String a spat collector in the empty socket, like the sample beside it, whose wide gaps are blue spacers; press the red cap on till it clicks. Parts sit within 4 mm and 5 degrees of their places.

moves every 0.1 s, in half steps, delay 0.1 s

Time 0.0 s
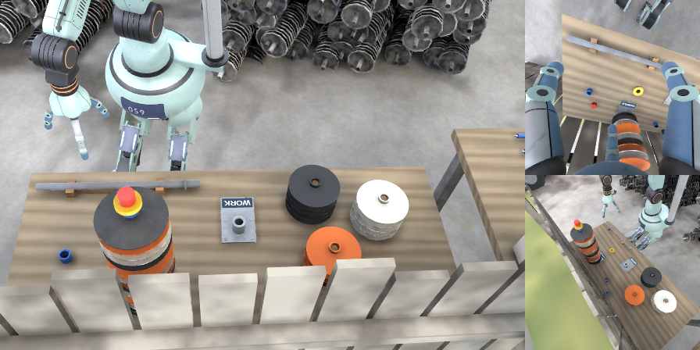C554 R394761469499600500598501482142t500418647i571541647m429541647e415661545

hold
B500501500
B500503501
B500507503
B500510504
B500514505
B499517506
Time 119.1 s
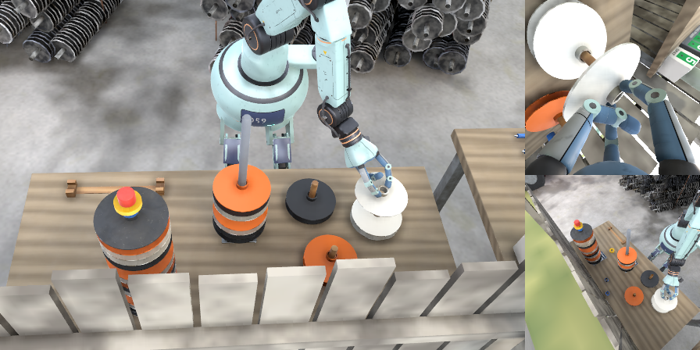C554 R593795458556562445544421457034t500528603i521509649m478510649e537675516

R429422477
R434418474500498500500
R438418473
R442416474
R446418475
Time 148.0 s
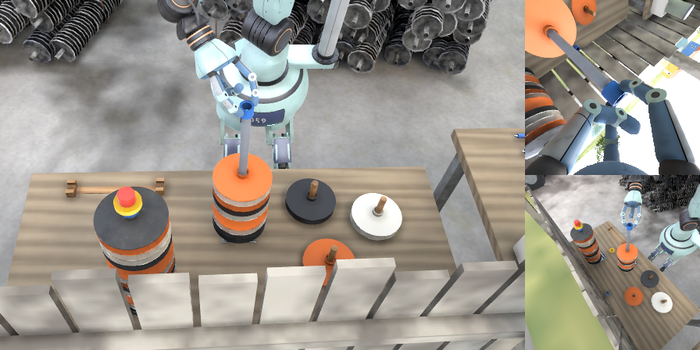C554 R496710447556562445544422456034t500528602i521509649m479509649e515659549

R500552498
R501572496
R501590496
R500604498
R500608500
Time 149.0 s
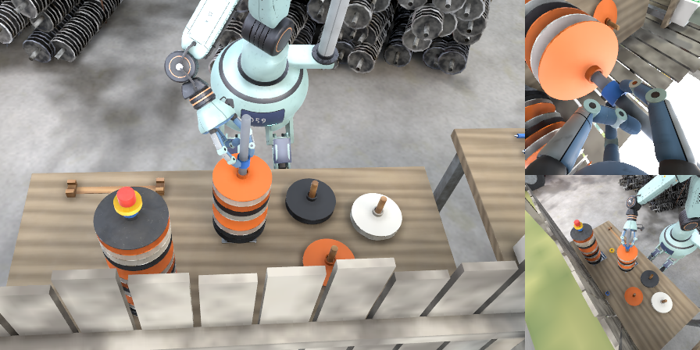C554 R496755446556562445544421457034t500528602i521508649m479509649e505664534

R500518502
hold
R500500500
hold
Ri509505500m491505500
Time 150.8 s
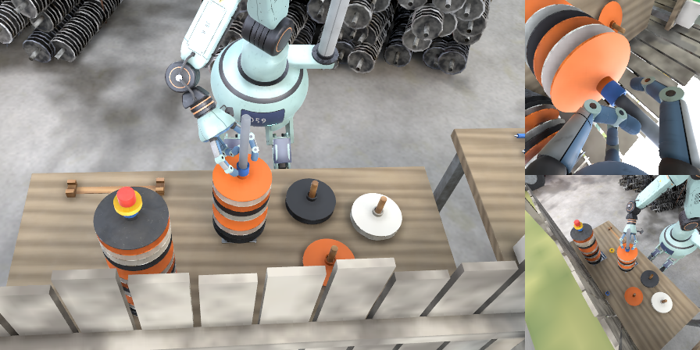C554 R496760446556562445544422456053t500528602i533519647m468519647e503665532

R474472560500494500500
R493474572500488500500
R520482583500484500500
R546494587500480498500
R566510579500476498500
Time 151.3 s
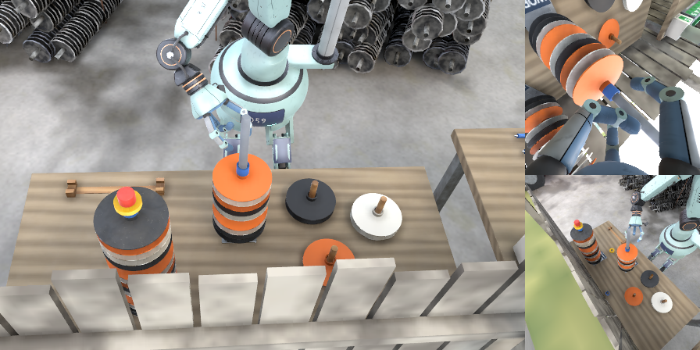C554 R492754463559562449547422460053t500528602i533519647m468519647e507662540

R577526567500474500500
R579544547500474500500
R577562530500476500500
R570578510502482499500
R561588496502486499500
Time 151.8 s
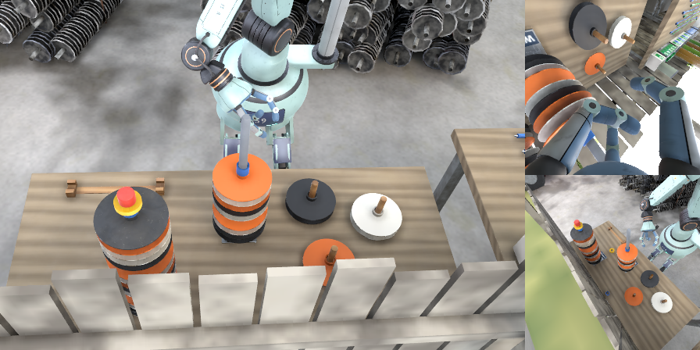C554 R513764479569562463555421471053t500528602i533519647m468519647e511661543

R550594487500490500500
R543596483500494502500
R537598482
R533600481
R533602483500504500500
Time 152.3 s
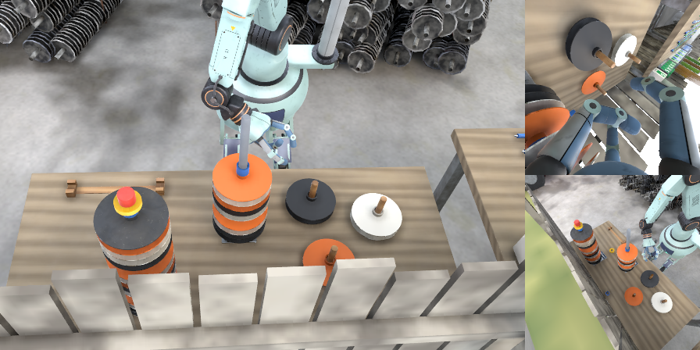C554 R527789476573562470557421476053t500528602i533519647m468519647e501670521

R536602488500506500500
R545596492500506502500
R551586491500506502500
R550566489
R542546485
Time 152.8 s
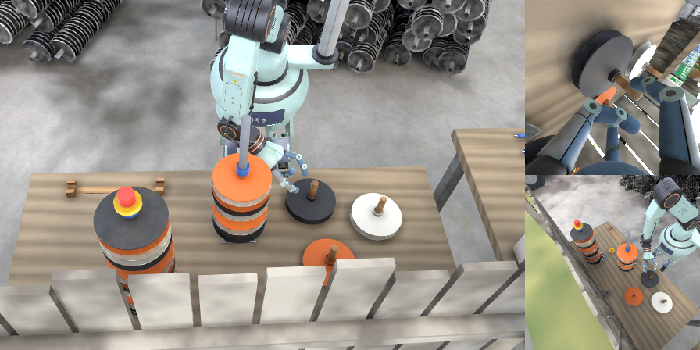C554 R539816473572561468556421474053t500528603i533519647m468519647e500691496

R534532485
R526522487
R516512491
R509506496
hold
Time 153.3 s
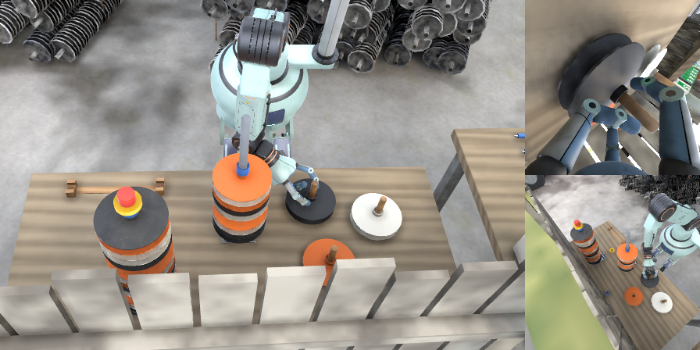C554 R547825469572562467556421474053t500528602i533519647m468519647e506699488

hold
hold
Ri493496502m506497502
Ri494497502
Ri493496501m507496501
Ri491495499m509495499
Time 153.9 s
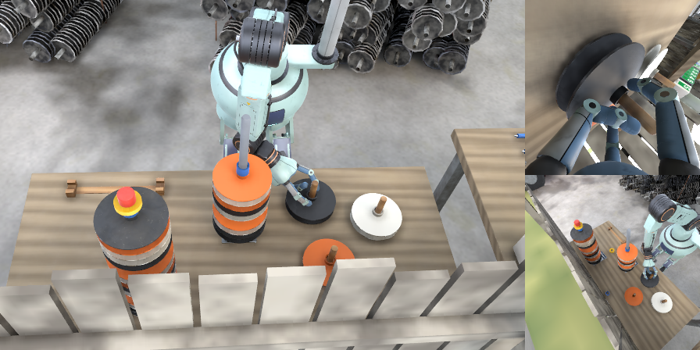C554 R548825469572562467556421474046t500528602i528516649m472516649e506700488

Ri490494499m510494499
Ri490494499m509494499
Ri490495498m509494498
Ri489494497m511494497
Ri489495497
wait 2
R500474500
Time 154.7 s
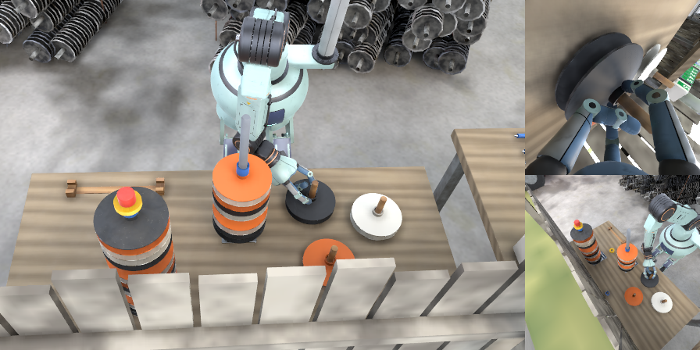C554 R548825469572561467555421474035t500528602i522511650m479511649e506700488

R500442500
R500420500
R498412501
R498410500
R498410500
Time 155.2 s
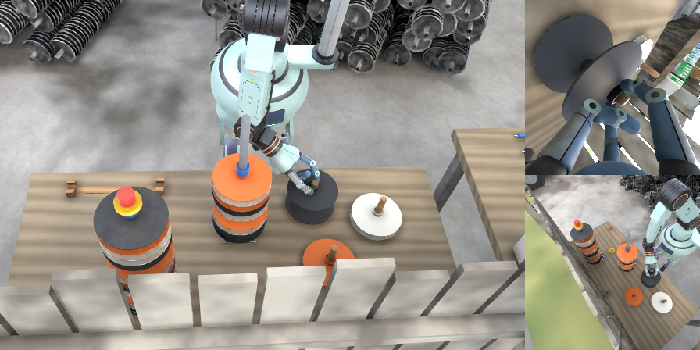C554 R548809469571562467556421474034t500528602i522509650m480508649e508684501

R494400490
R490396483
R486396474
R483398467500498498500
R480398462
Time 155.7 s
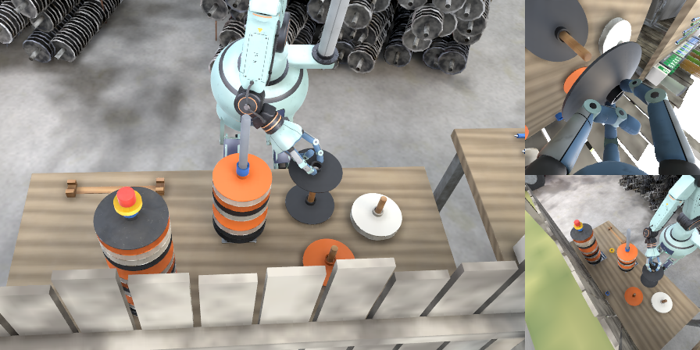C554 R545782466571562466556422474033t500528602i522509650m479507649e511666527

R480398462
R480398464
R481400467
R481398467
R481398469500502500500
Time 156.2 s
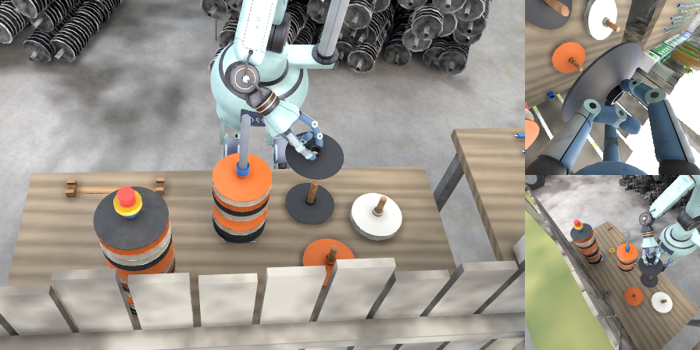C554 R540753456571562467556421474033t500528602i522509650m479507649e514661543

R480396471500504500500
R477396474499504498500
R472398477499506498500
R466398480500508500500
R457402484500510500500
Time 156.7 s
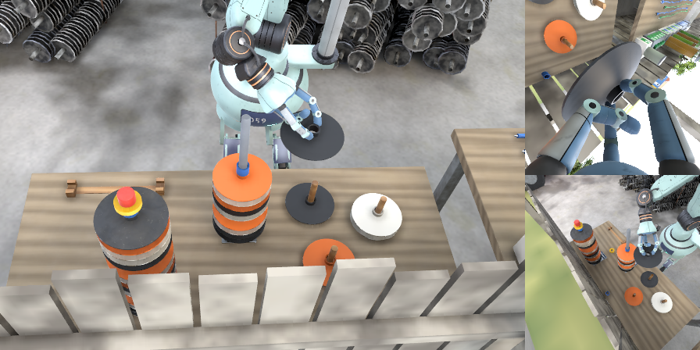C554 R533725449570562464555421472033t500528602i522509650m479507649e516659550

R443412489500514500500
R426432493500520500500
R408456497498522500500
R400486499498522500500
R402510500500522500500
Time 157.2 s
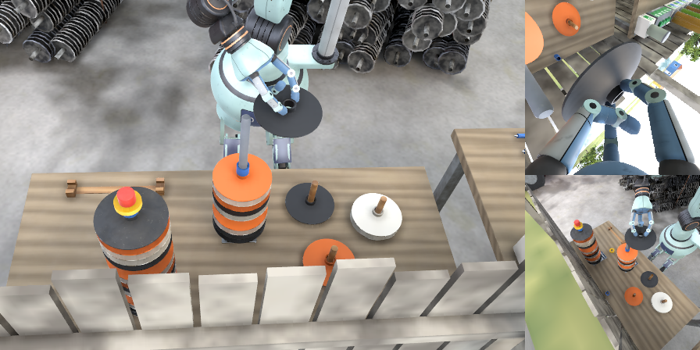C554 R515704446563562453550422464033t500528602i522509650m479507649e517659551

R422520500500518500500
R449520500500512500500
R471512500500508500500
R488506499
R496502499
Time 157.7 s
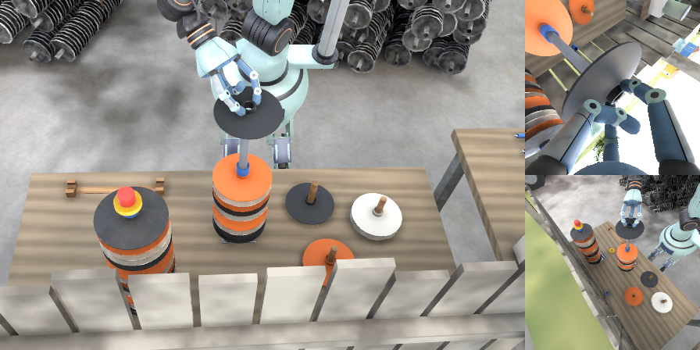C554 R496707446556562445544421457033t500528603i522509650m479507649e515659548

R498502500
hold
R500500500
R500500500
R498510500
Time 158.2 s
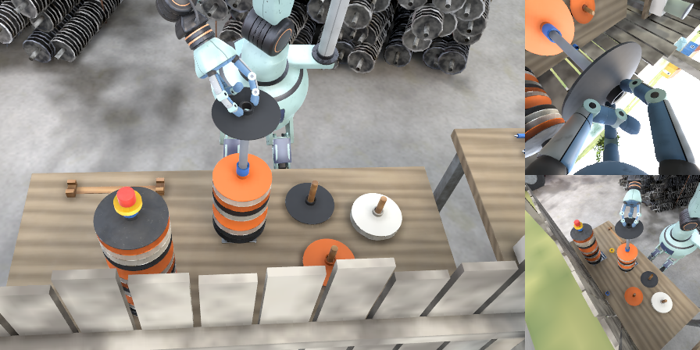C554 R496707446556562445544421457033t500528602i522509650m479507649e515659548

R496522499
R496528499
R498532500
R502542500
R503558503
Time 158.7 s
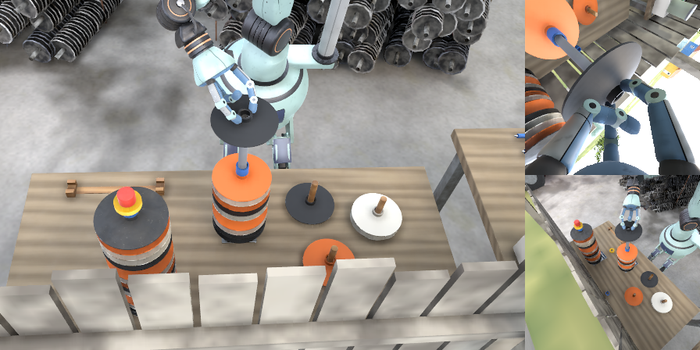C554 R495714446556562445544421457033t500528602i522509650m479507649e514660547

R503576503
R504590501
R504598501
R502596500500502500500
R500590500
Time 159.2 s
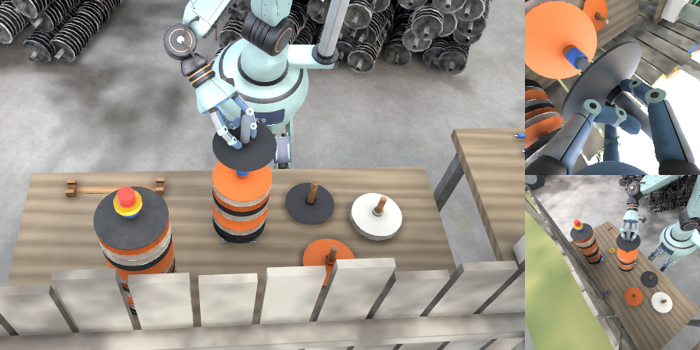C554 R496737446556562445544421457033t500528602i522509650m479507649e510661542

R500580500
R500558500
R500536500
R501516502
hold
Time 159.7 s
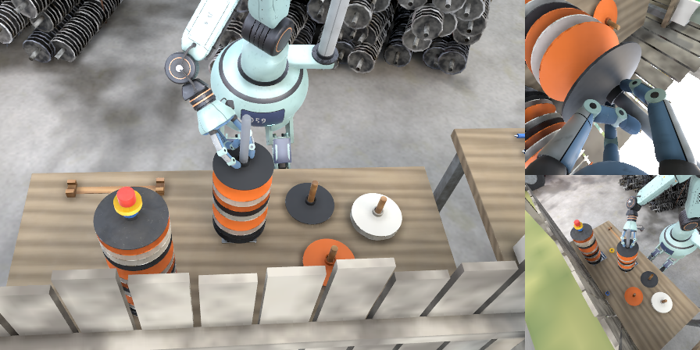C554 R496754446556562445544421457033t500528603i522509650m479508649e505663535

hold
hold
Ri509505500m492505500
Ri508504500m493504499
Ri507504499
Ri507505499m493505499
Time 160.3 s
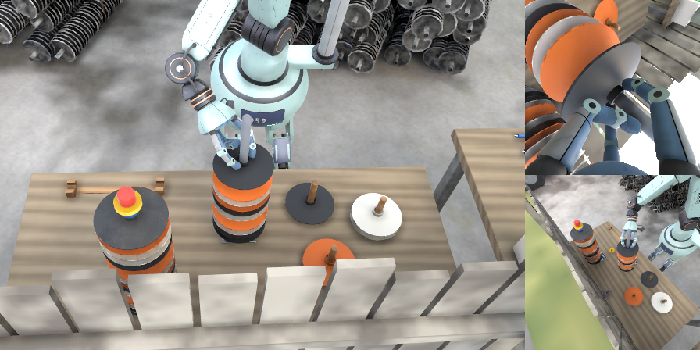C554 R496754446556562445544421457040t500528602i527511650m475510649e505663535

Ri505505498m493507499
Ri503505498m495506499
Rm498504499
hold
hold
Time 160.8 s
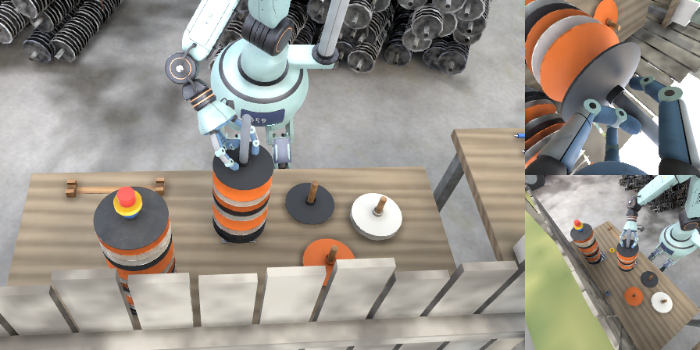C554 R496754446556562445544421457053t500528602i533518647m467518647e505663535

hold
R481490518
R464478539
R472474557500496500500
R496476569500490500500
R530482573500486500500
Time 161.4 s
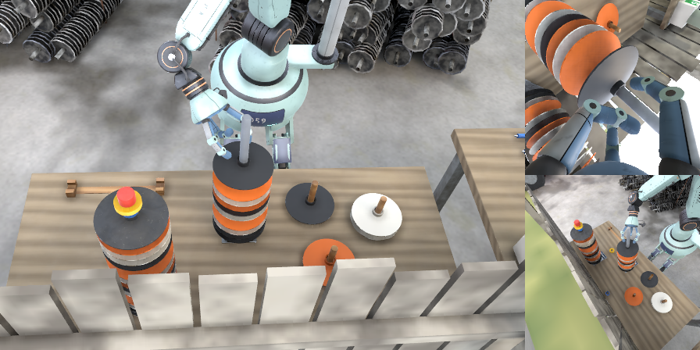C554 R491750454556562445544421457053t500528602i533518647m467519647e506662539

R561490572500482500500
R586504555500480500500
R598516537500480500500
R603528518502482499500
R603536506502486499500
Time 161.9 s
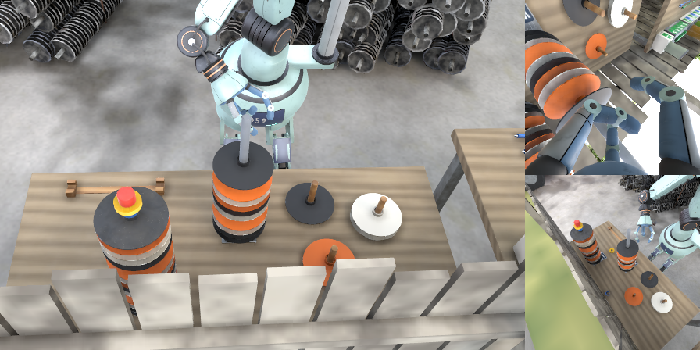C554 R508749470564562454551421465053t500528602i533518647m467519647e516659550

R602542495500490500500
R600546486500492500500
R595550481
R593556479500498500500
R591560478500500500500
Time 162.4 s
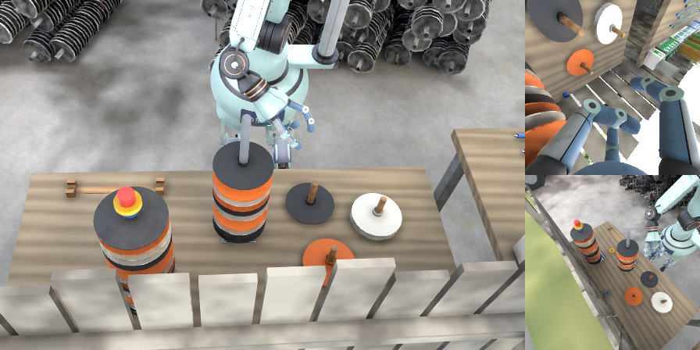C554 R536761468568562460553421469053t500528602i533518647m467519647e515659549

R587564477500502500500
R583568478500506500500
R583570480500508500500
R581576486500508500500
R578580491500510500500
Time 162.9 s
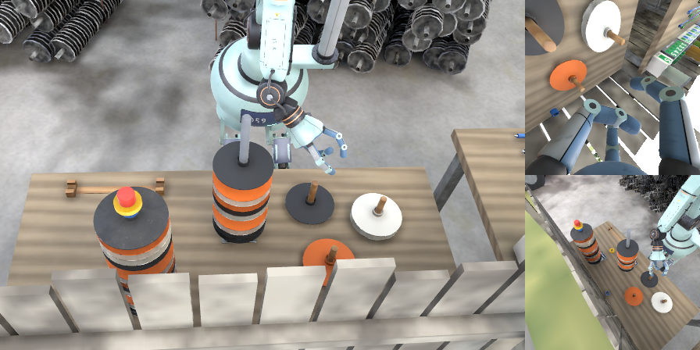C554 R560778462567562458552421467053t500528602i533518647m467519647e516664531

R574584499498514500500
R570584506498516501500
R566588515500516502500
R563590519500518500500
R562590516500518500500
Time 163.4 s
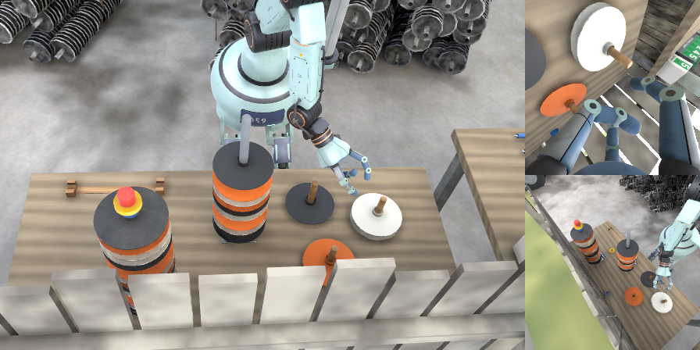C554 R580801462562562451548421462053t500528602i533518647m467519647e531678511

R559586512500514502500
R550568495500508502500
R539548480
R528534476
R521524480
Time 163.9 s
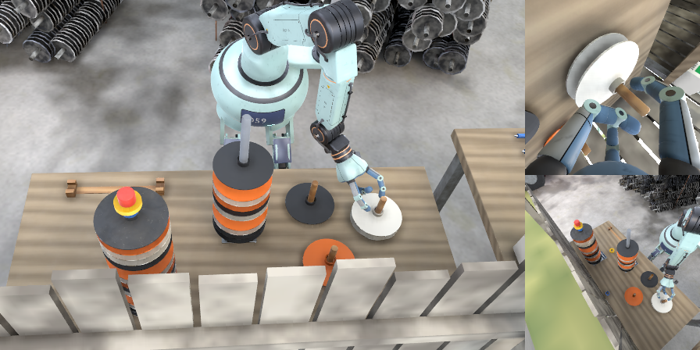C554 R594821462556562445544421457053t500528603i533518647m467519647e550696500

R513514489
R507506496
R502502499
hold
hold
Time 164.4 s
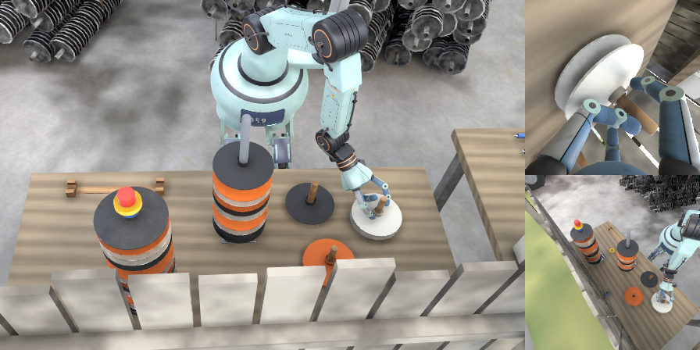C554 R598825459556562445544421457053t500528602i533518647m467519647e552700498

Ri492496500m509495500
Ri494497502m506497502
Ri494497502m506497502
Ri492496501m507496501
Ri491495499m509495499
Ri490494498m510494498
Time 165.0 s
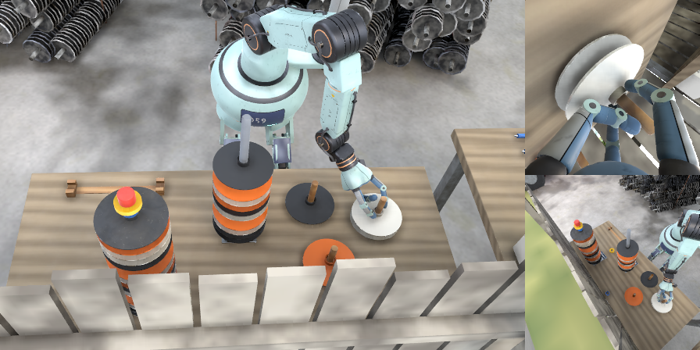C554 R598824459556562445544421457039t500528602i524514649m477514649e552700498

Ri489494498m510494498
Rm510495498
R500502500
Rm510497497
hold
Ri490497496
R500498500
R500474500
R500444500
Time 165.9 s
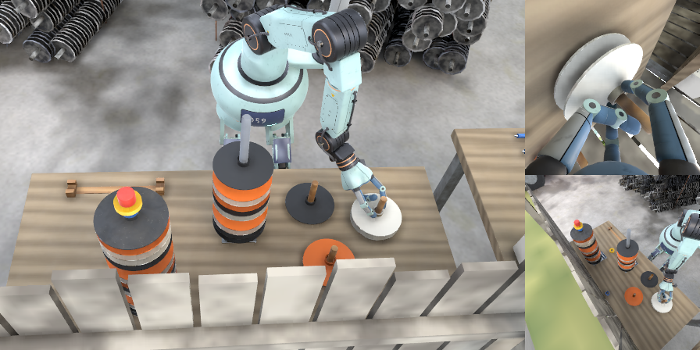C554 R598824459556562445544421457035t500528602i521510649m478510649e552699498

R500422500
R500412500
R498410500
R494412501
R476410497
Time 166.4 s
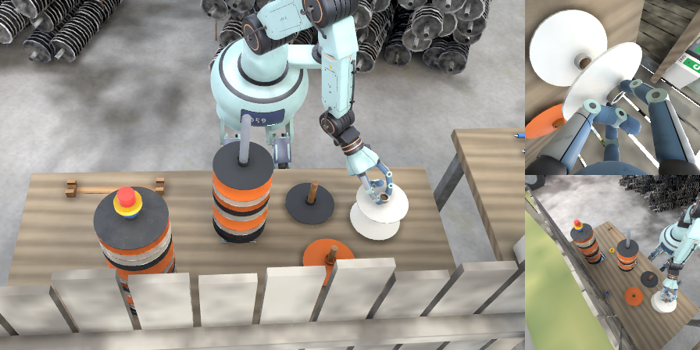C554 R598804459556562445544421457034t500528602i521509649m478510649e543682511

R454414493500500498500
R435416487
R427422485
R426426483
R429426479
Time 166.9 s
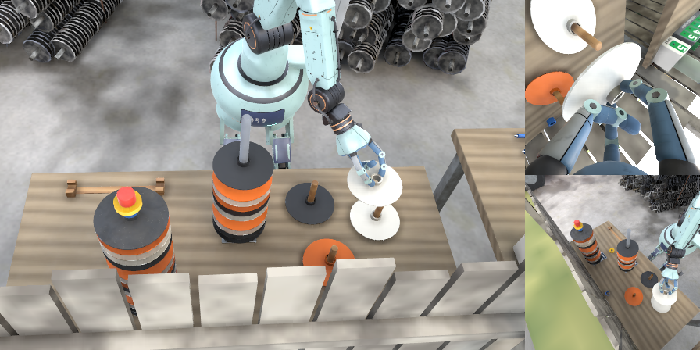C554 R584780457556562445544421457034t500528602i521509649m478510649e526666529

R433428478
R439430478500498500500
R442428476
R440422476
R438418475502500500500
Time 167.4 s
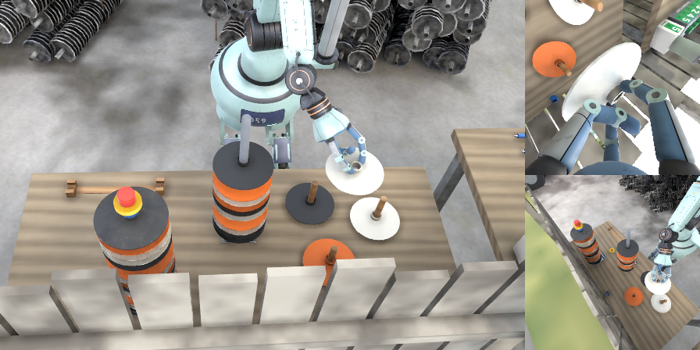C554 R565760451556561444544421457034t500528602i521509649m478510649e516660546

R438418473
R439416471
R438414473
R440414474
R440414474
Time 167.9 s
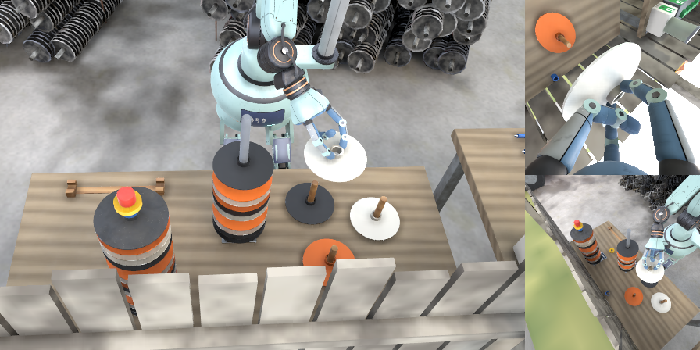C554 R548736444556562445544421457034t500528602i521509649m478510649e516658556

R438414475
R433414478
R428418483
R423426488
R414442499
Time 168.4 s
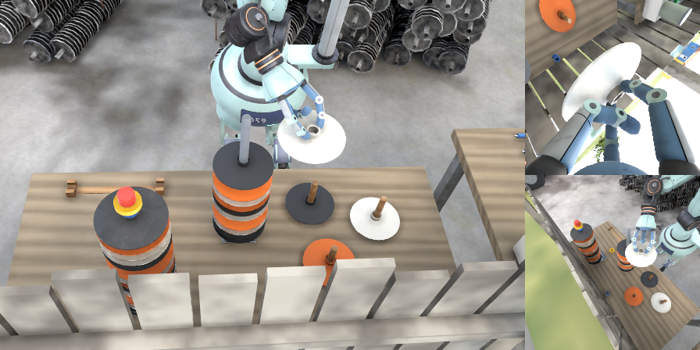C554 R530713438556562445544421457034t500528602i521509649m478510649e517658555

R404458508
R400484522
R403508531
R424516527
R452518520
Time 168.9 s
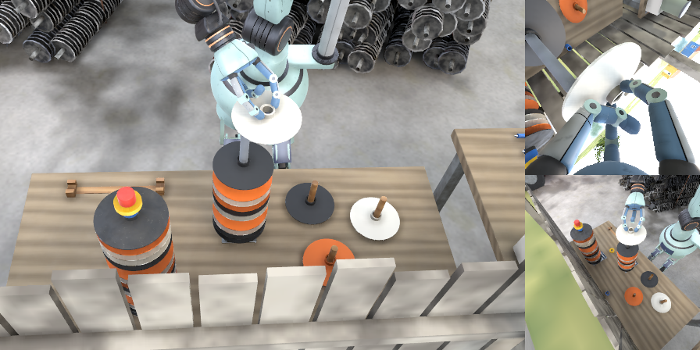C554 R504704442556562445544422456034t500528602i521509649m478510649e516659550

R473514512
R486508505500502500500
R496504501
hold
hold
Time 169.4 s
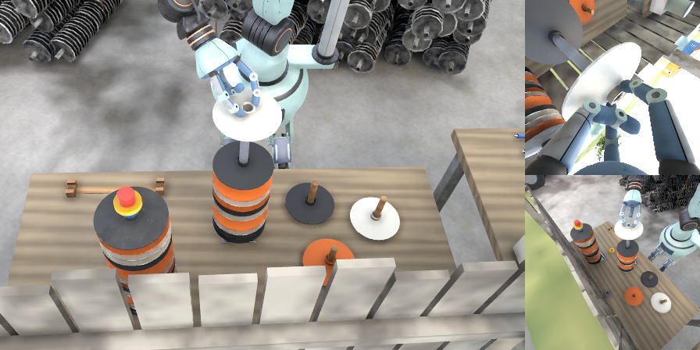C554 R496707445555562444544421456034t500528602i521509649m478510649e515659548

R500500500
R500502502
R497512505
R496522507
R497528505
R498534501
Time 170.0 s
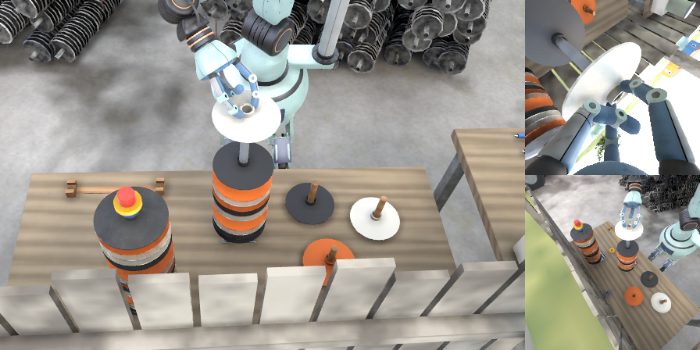C554 R496710446555562444544421456034t500528602i521509649m478510649e515659548

R500550500
R502570500
R502590500
R500602500
R500602500500500500500
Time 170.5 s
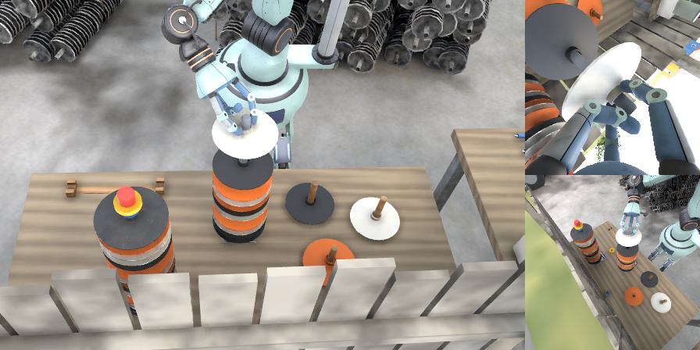C554 R496726447556562444544421456034t500528602i521509649m478510649e513660545

R500592500
R500568500
R500542502
R501518502
hold
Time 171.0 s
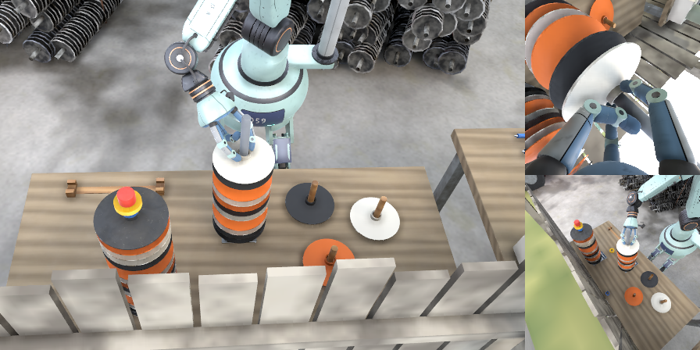C554 R496748447556562444543421456034t500528603i521509649m478510649e507662538

R500500500
hold
Ri509505500m491505500
Ri507504499m492505500
Ri507504499m492505500
Ri508506499m493505499
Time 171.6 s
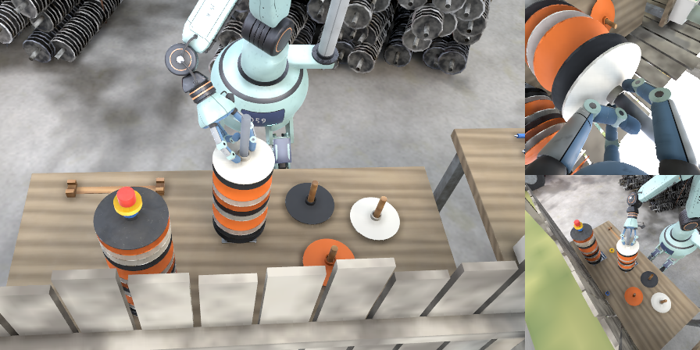C554 R496748447556562445544421456042t500528602i526512648m473513649e507662538

Rm496504498
Ri504504499
hold
Ri500502500m500501499
hold
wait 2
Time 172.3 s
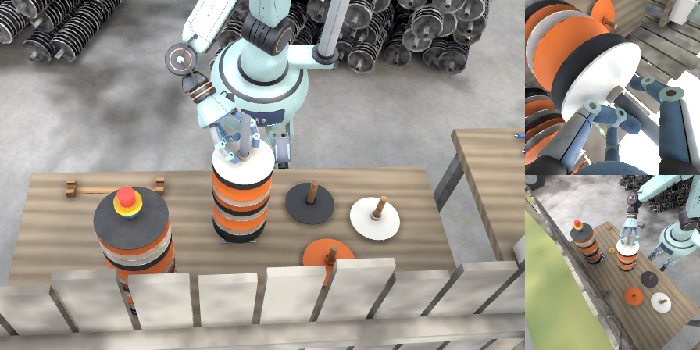C554 R496748447556562445544421456053t500528602i533519647m468518647e507662538

R481490518
R464478541
R468472556500496500500
R487472563500490500500
R522480563500484500500
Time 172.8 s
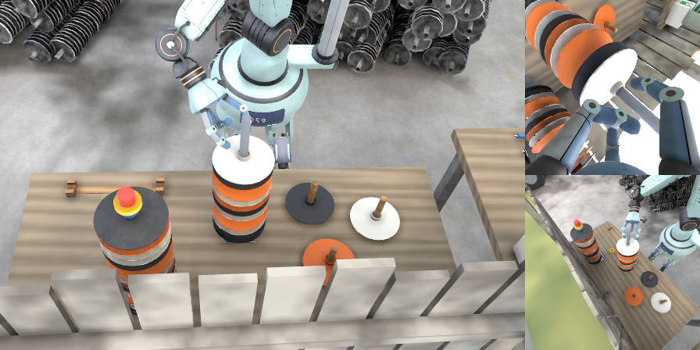C554 R490743456557562446545421457053t500528602i533519647m468519647e508661541

R556488558500478500500
R582500546500476500500
R596512529500476500500
R602522513500478498500
R602530501500482498500
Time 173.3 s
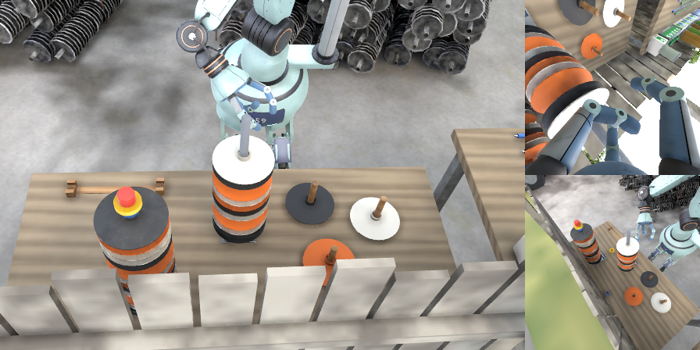C554 R509743468566562457552421467053t500528602i533519647m468519647e516659550

R600538493500486500500
R597546488500490500500
R592552482500494500500
R591558480500496500500
R587564481
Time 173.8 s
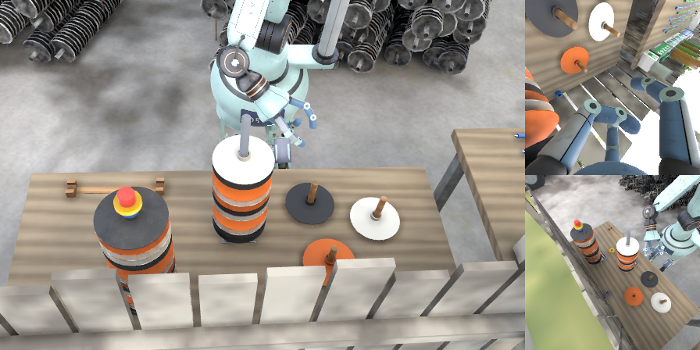C554 R536755465570562465555421473053t500528602i533519647m468519647e516659550

R582568482500502500500
R580574484500506500500
R575578487500508500500
R572580492500510500500
R569586495500514500500
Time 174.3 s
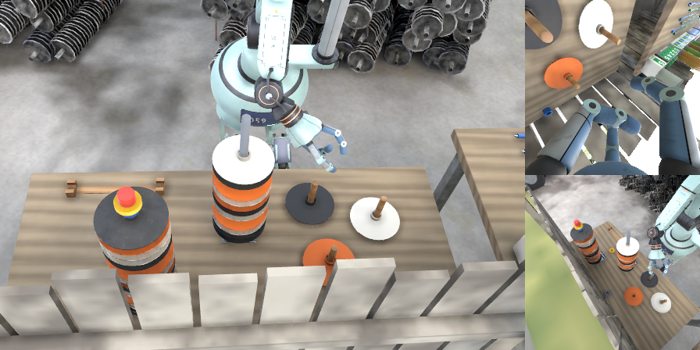C554 R558775461569561463554421471053t500528602i533519647m468519647e515663535

R566588499500516500500
R563590504500516500500
R559590510500516502500
R556592513500518502500
R556594515500518500500
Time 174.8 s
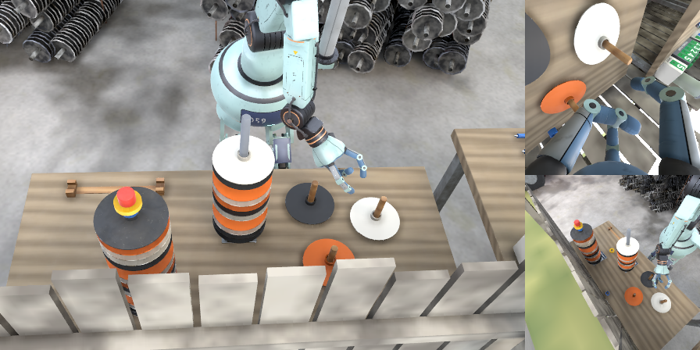C554 R576798462564562454550421464053t500528602i533519647m468519647e525674514

R556596515498518501500
R557594511498516501500
R554588506500514500500
R547570492
R538548480500504500500
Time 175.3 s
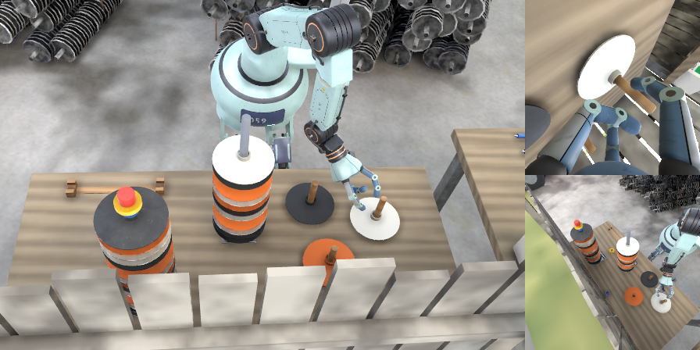C554 R592823464557561445544421457053t500528602i533519647m468519647e547696498

R528532478
R521524482
R513514489
R506506493
hold
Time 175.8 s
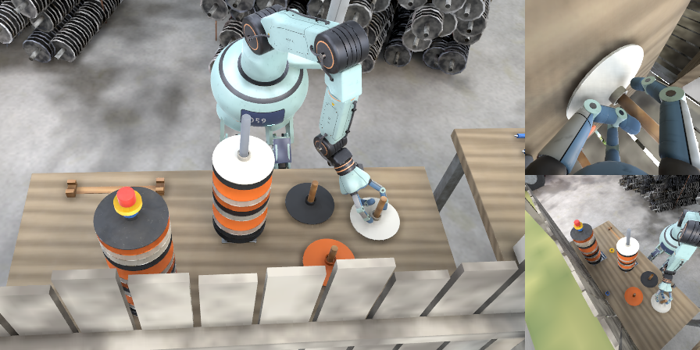C554 R598830460556561444543421457053t500528602i533519647m468519647e554705495

hold
R500500500
hold
Ri492495500m509495500
Ri494496502m506497502
Ri494496502m506497502
Ri492496501m507496501
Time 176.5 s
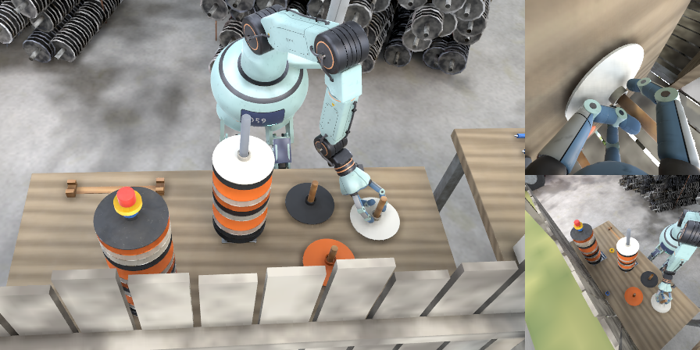C554 R598830459556561444543421457045t500528602i528516648m473516648e554705495

Ri490495499m509495499
Ri490494498m510494498
Ri489494497m510494498
Ri488494496m511495497
hold
Ri489496497
